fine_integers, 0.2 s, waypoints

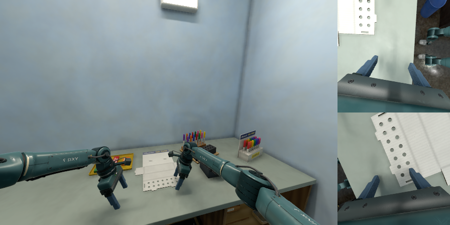R 638 -188 34, 6 33 -94, 98 -18 0, 82. L 569 89 81, -3 -31 -95, -98 18 -3, 84. Base. Head -13 11. Camera 120 -21 532, 95 -22 -20, -23 -97 0
63849,-18771,3409,-22309,-18517,-3890,8200,56945,8934,8062,18468,-22332,3290,8444,0,0,0,-2292,1993

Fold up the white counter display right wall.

63849,-18771,3409,-22323,-18489,-3883,8200,57868,8227,4852,19811,-20948,3616,8444,1,1,0,-2292,1993
